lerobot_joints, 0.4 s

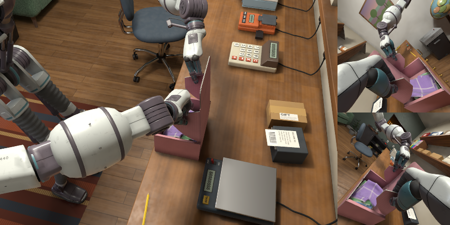R joints 93 57 -80 107 108 -39 -56, 695 -116 968, 26 24 -93, 7 96 27, 0, tips 21 47 152, 26 66 154, 9 56 78. L joints 75 51 -57 112 84 -47 -36, 687 76 976, 30 -22 -93, -16 95 -27, 0, tips 21 -48 153, 25 -66 154, 9 -56 78. Torso joints 477. Base. Camera 835 -764 1743, -19 63 -75, 96 29 0
{"right_j1.pos": 92.8, "right_j2.pos": 56.9, "right_j3.pos": -79.8, "right_j4.pos": 106.5, "right_j5.pos": 108.1, "right_j6.pos": -38.6, "right_j7.pos": -55.7, "right_grip.pos": 0, "right_thumb_x.pos": 20.9, "right_thumb_y.pos": 47.3, "right_thumb_z.pos": 151.8, "right_index_x.pos": 25.8, "right_index_y.pos": 66.0, "right_index_z.pos": 153.6, "right_middle_x.pos": 8.6, "right_middle_y.pos": 56.1, "right_middle_z.pos": 78.4, "left_j1.pos": 74.5, "left_j2.pos": 50.8, "left_j3.pos": -56.5, "left_j4.pos": 111.9, "left_j5.pos": 83.9, "left_j6.pos": -46.8, "left_j7.pos": -36.1, "left_grip.pos": 0, "left_thumb_x.pos": 20.6, "left_thumb_y.pos": -47.5, "left_thumb_z.pos": 152.5, "left_index_x.pos": 25.2, "left_index_y.pos": -66.0, "left_index_z.pos": 153.7, "left_middle_x.pos": 8.6, "left_middle_y.pos": -56.1, "left_middle_z.pos": 78.5, "t1.pos": 476.7, "forward.pos": 0.0, "left.pos": 0.0, "turn_left.pos": 0.0}

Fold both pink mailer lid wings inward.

{"right_j1.pos": 92.8, "right_j2.pos": 57.4, "right_j3.pos": -81.7, "right_j4.pos": 109.0, "right_j5.pos": 104.4, "right_j6.pos": -34.4, "right_j7.pos": -54.8, "right_grip.pos": 0, "right_thumb_x.pos": 19.9, "right_thumb_y.pos": 52.0, "right_thumb_z.pos": 150.9, "right_index_x.pos": 25.5, "right_index_y.pos": 63.1, "right_index_z.pos": 152.8, "right_middle_x.pos": 8.6, "right_middle_y.pos": 56.2, "right_middle_z.pos": 78.5, "left_j1.pos": 72.7, "left_j2.pos": 51.9, "left_j3.pos": -57.5, "left_j4.pos": 115.3, "left_j5.pos": 76.4, "left_j6.pos": -41.8, "left_j7.pos": -35.1, "left_grip.pos": 0, "left_thumb_x.pos": 22.0, "left_thumb_y.pos": -54.1, "left_thumb_z.pos": 150.8, "left_index_x.pos": 26.2, "left_index_y.pos": -59.6, "left_index_z.pos": 151.4, "left_middle_x.pos": 8.6, "left_middle_y.pos": -56.1, "left_middle_z.pos": 79.0, "t1.pos": 477.4, "forward.pos": 0.0, "left.pos": 0.2, "turn_left.pos": 0.0}
